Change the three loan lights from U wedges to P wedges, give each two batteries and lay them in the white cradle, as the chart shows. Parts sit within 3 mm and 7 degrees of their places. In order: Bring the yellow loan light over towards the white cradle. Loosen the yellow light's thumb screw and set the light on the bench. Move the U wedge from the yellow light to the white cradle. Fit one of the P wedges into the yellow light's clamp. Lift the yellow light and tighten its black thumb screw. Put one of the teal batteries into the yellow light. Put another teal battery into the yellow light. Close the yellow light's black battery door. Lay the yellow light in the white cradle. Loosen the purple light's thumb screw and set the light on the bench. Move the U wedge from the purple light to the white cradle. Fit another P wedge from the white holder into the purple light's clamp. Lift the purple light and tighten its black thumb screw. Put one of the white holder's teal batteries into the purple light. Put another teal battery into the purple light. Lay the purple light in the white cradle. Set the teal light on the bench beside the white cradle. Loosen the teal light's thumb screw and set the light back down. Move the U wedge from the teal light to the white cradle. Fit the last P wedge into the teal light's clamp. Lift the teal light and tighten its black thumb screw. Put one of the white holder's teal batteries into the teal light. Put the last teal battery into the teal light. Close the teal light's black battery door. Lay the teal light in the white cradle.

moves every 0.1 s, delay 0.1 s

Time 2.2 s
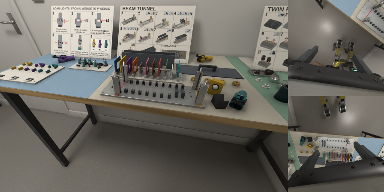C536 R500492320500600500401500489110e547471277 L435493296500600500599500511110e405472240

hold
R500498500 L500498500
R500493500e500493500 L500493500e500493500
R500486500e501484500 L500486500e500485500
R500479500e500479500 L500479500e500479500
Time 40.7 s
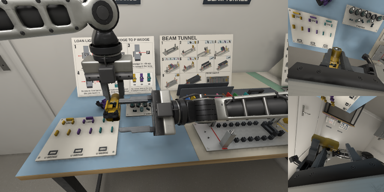C536 R484555305400499491507558419060e606534292 L479558321500600500600500508028e415507289

R500507510
R499519514
R499517508
R499507498
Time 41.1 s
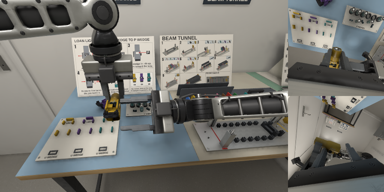C536 R484560309400499491507558419060e604536293 L479558322500600500600500508028e415507288

R500492489
R501481485e506490495
R501481489
R501492500
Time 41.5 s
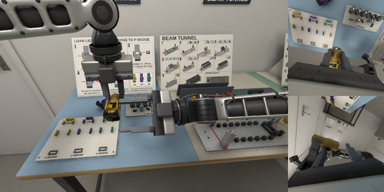C536 R484555305400499491507558419061e605535292 L479558321500600500600500507028e415507289

R500507510
R499518513
R498517507
R499507499
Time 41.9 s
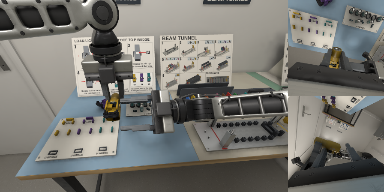C536 R484560309400499491507558419060e604536293 L479558322500600500600500508028e415507288

R500492490
R501482485
R501481489
R501492500
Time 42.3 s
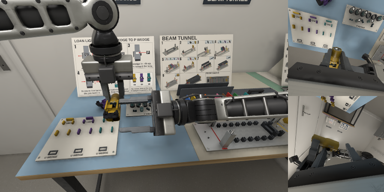C536 R484555305400499491507558419061e605535292 L479558321500600500600500507028e415507289

R500507510
R499518513
R498517507
R499507499
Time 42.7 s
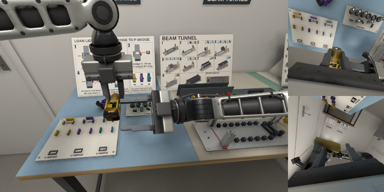C536 R484560309400499491507558419060e604536293 L479558322500600500600500508028e415507288

R500492490
R501481485
R501481489
R501492500
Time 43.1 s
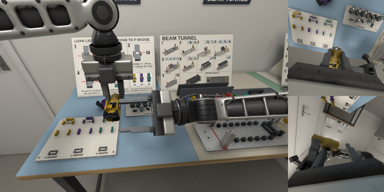C536 R484555305400499491507558419061e605535292 L479558321500600500600500508028e415507289

R500508510e495498505
R499519514
R499517508
R499507498
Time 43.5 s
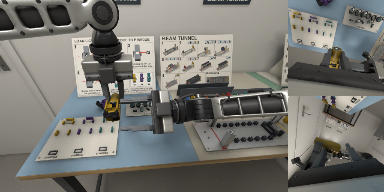C536 R484559309400500491507558419060e604535293 L479558322500600500600500508028e415507289

R500491489
R501481485
R501481489
R501490499
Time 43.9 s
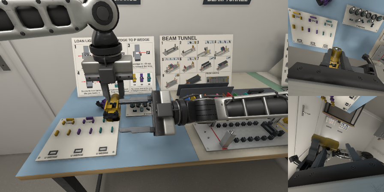C536 R484555305400499491507558419061e605535292 L479558321500600500600500508028e415507289

R501496503
hold
hold
R499511508501500500500
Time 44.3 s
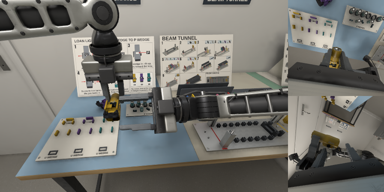C536 R485554306400499491507558419060e606533292 L479558322500600500600500508028e415507289

R498521513501501500500
R498519508
R498507498
R500492489
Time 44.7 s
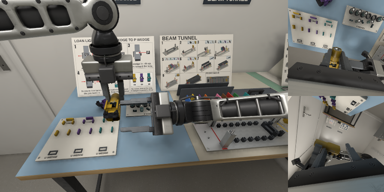C536 R484560308400499492506559420060e604537293 L479558321500600500600500508028e415507289

R501482484
R501481488
R501492500
R500508511
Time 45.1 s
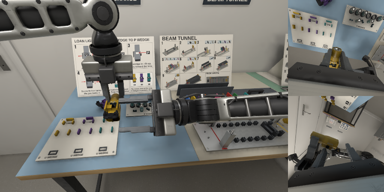C536 R484555305400500492506559420060e606534291 L479558322500600500600500508028e415507289

R499518514
R499517507
R499507498
R500492490
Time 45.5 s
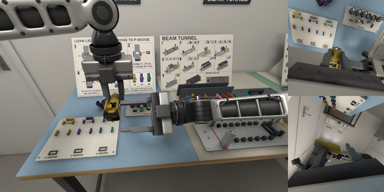C536 R484560308400500492506559420060e604537293 L479558321500600500600500508028e415507289

R501481485
R501480488
R500484493
hold
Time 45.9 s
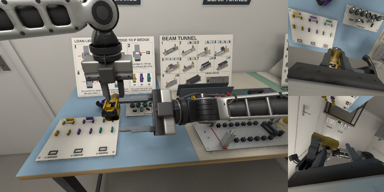C536 R484555305400500492506559419060e606535291 L479558321500600500600500508028e415507289

hold
hold
R513502505499501497500e506486493
R525505511497502493500e513474486
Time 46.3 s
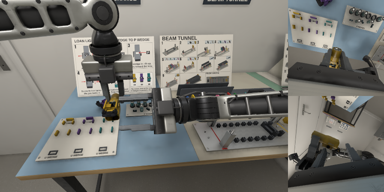C536 R485554306400500492507559419060e606534291 L479558322500600500600500508028e415507289

R526512523494506482500e508464487
R521520535491509471460e496452494
R517524543489512464460e475433502
R515525545490514462465e452420506
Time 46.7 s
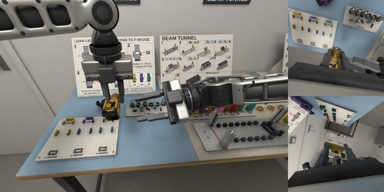C536 R496562319407537501516544412020e605512287 L479558322500600500600500508028e415507289

R515522542491513464500e443429505
R514518538492511468500e447453506
R514519536492511468500e450473510 L501505501
R516521539491513465500e445484515 L504517503501501501500
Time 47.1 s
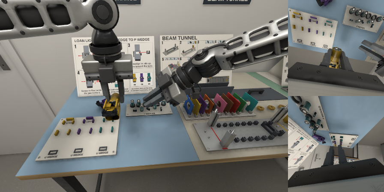C536 R502569334432572508517526405014e588493289 L479558322500600500600500508028e415507289

R517521541491514462500e438495519 L507531505501503502500
R518520540491513462500e438510524 L510541507501504502500
R516517535491511466500e446523525 L512547508501504502500
R512513526493509475500e459526520 L511549507501504502500
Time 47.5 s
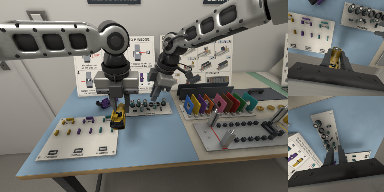C536 R510578353485599503506504400014e560493300 L483575324497600502600503503028e419514293

R506509515496506484500e473521513 L509547505501504502500
R502505506498503492500 L506542503501503501500
L503535502
L501525501
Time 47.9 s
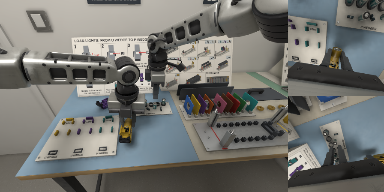C536 R512580357500600500501500400014e552499303 L485593326495600503600505499028e424523296

L499515500501500500512e501504501
L500507500
L500501500500500500500
hold
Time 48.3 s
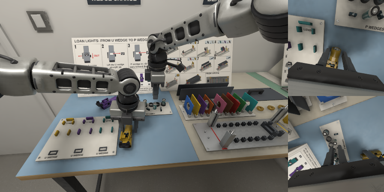C536 R512580357500600500501500400014e552499303 L485597326495600503600505499040e424525297

R500500500 L500494500
L500480499500498500500
L500472498500490499470
L499478495500473499500
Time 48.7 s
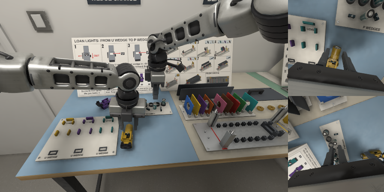C536 R512580357500600500501500400014e552499303 L485590326495600503600505505022e423521296

L498488493500459499500e497490497
L499493492500454498500e497490497
L500494491501453498500e495490496
L499494491500453498500e495491496
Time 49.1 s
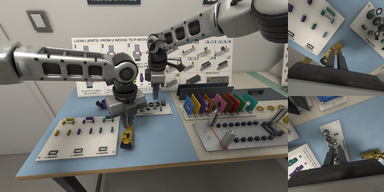C536 R512580357500600500501500400014e552499303 L485587323496600501583502556010e422518295

L499494492500453498500
L499494492500454498500
L499495493500458498500
L499496495500468499500
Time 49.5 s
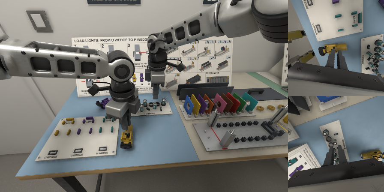C536 R512580357500600500501500400014e552499303 L484584319499600500522500598010e419514293

L500498496500479499500
L500499498500490500500
hold
L500500500500500500500
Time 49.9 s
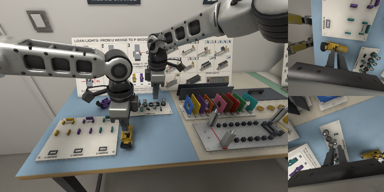C536 R512580357500600500501500400014e552499303 L484583318500600500502500600010e419513292

hold
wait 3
L500513501
L500525501e504509504
L500525500500499500500
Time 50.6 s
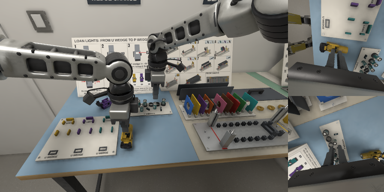C536 R512580357500600500501500400014e552499303 L484587318500600500503500600010e419514293

L501516500
L501508499
hold
hold
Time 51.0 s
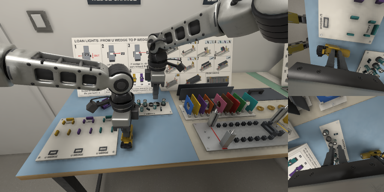C536 R512580357500600500501500400014e552499303 L485592318500600500502500600010e420517294

L500503499500501500490
hold
hold
L500503499499500500500
hold
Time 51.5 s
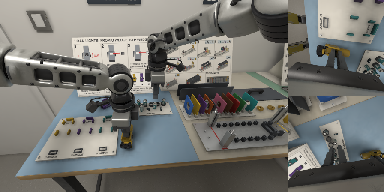C536 R512580357500600500501500400014e552499303 L485592318500600501502499600005e420517294

hold
hold
hold
L499495500
R498501500 L498487499
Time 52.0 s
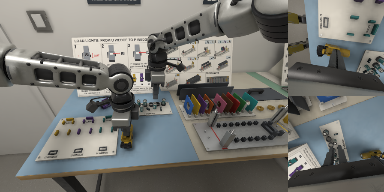C536 R512580357500600500501500400014e552499303 L485592318500600500502500600002e420517294

R487504497e497506503 L490477498500499500500
R474507495e492514507 L478473495
R462511493e486521509 L463482491500498500500
R456513492e481526509 L452493489500498500500
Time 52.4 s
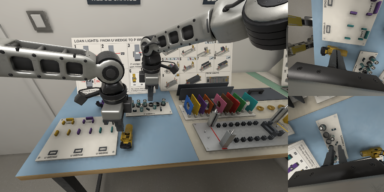C536 R502583355500600500501500400014e549505306 L475582316500600500500500600002e410512288

R462512492e481522506 L446499488500498500500
R472509495e483515502 L446500487499498500500
R485504498 L447500487499497501500
L447500488500497501500
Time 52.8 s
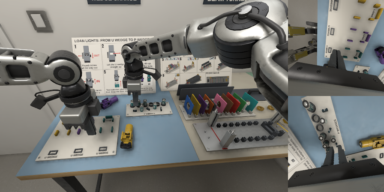C536 R490587353500600500501500400014e543511307 L456582312501600500498500600002e396513278

R500500500 L446499488
L447500488500498500500e470508457
L452507489
L461515491500498501500
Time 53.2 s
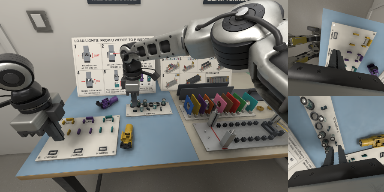C536 R490587353500600500501500400014e542511307 L433582306501600501494499600002e381517261

L477523494
L492525498
L500516500
hold
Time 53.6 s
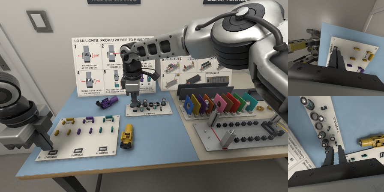C536 R490587353500600500501500400014e542511307 L425591304500600500493500600002e376522253

hold
L500500500
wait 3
R501509499 L500502500500500495500
R501519499 L500505499500500490500
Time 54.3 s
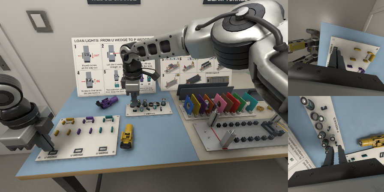C536 R490587353500600500501500400014e542511307 L425592304501600501493499600002e376523253

R501524499500499500500 L500506499501500489500
R501522500 L500505500501500490500
R501516500e503513504 L500504500
R500510500e504511503 L500504500
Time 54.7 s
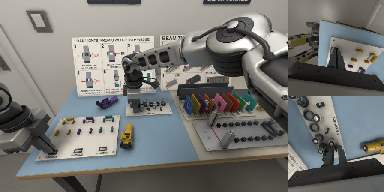C536 R490596353500600500502500400014e541516308 L425594304515599501493500600002e373526248

R500505500 L499503500500500501500
R500502500 L498502499500500502500
L498502500499500507500
L500502500499500512500
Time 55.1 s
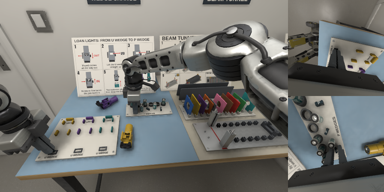C536 R490598353500600500502500400014e542518309 L424594304514599502493499600002e373526247

L500503500499500511500
L500503500499499507500
hold
L500501500500500501500
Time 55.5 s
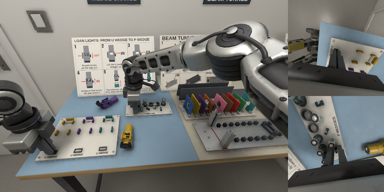C536 R490598353500600500502500400014e542518309 L425595304500600500492500600002e375524253

hold
hold
R500498500
R500494500
R499494501
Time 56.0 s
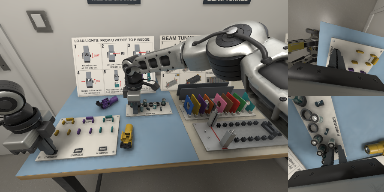C536 R490597353500600500502500400014e543518309 L425595304500600500492500600002e375524253

hold
hold
R500500500
R500500500500500500486
hold
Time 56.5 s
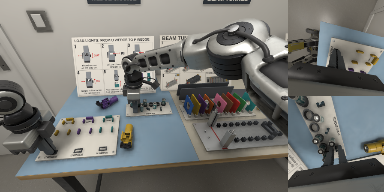C536 R490596353500600500502500400014e542517309 L425595304500600500492500600002e375524253

R500500500
hold
hold
hold
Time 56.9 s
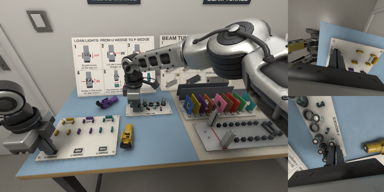C536 R490596353500600500502500400004e542517309 L425595304500600501492500600002e375524253

L500500500
L500500500500500500510
L500500500500500500508
hold
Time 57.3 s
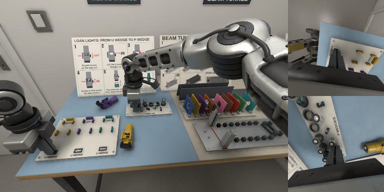C536 R490596353500600500502500400004e542517309 L425595304500600500492500600002e375524253

hold
R500498500 L500498501
R500485500 L500488501e500493498
R500472499500497500500 L501476501500502500500e501489498
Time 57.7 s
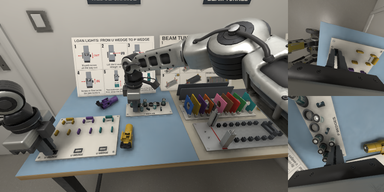C536 R490595353500600500502500400004e543516309 L425594304500600500492500600009e376523253

R500469494500485500500 L502469503500510500500
R500476489500472500500 L503469507500521500536
R500487486499464500500 L504481511500533500500
R500496484499460500500 L505493514500541501500
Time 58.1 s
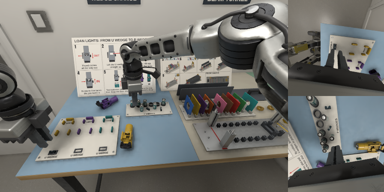C536 R490584350500600500523500403004e545511308 L425583306501600501508499600027e376520253

R500500484499459500500 L505501515500545501500e508498516
R500500484499459501500 L505501515500546500500e508498515
R500500484499459501500 L505501515500546500500e507498513
R500500484500458500500 L505501515500546500500e507500513
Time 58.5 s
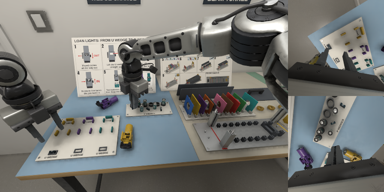C536 R490583344500600499574499432004e550510308 L427582312500600500565500576045e379519259

R500500484500458500500 L505502514500545500500e508499513
R500500484499459501500 L505501513500542500500
R500500484499459501500 L504500511500534500500
R500499484499459501500 L503500508500524500500
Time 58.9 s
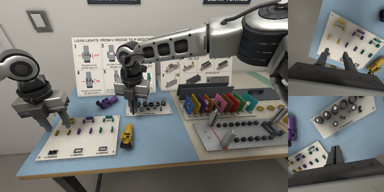C536 R490583337500600498599500488004e554510308 L430582318500600500598500520045e382519264

R500500483499458501500 L501501504501512500500
R500500483499458501500
R500500484500459501500 L500500500
R500499484500459501500e505500500
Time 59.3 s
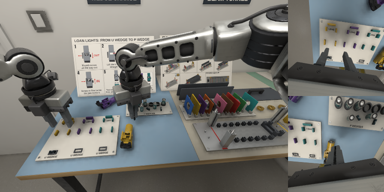C536 R490583329500600497584502554004e557512309 L430582320500600500600500498045e383519266

R500500484499458501500e504500500
R500500484499458501500
R500500484499459501500
R500501485499462502500
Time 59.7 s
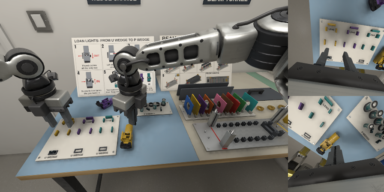C536 R490583323500600497544503590004e559513309 L430582320500600500600500498045e383519266

R500507489500472501500
R500512494500484501500
R500510497500493500500
hold
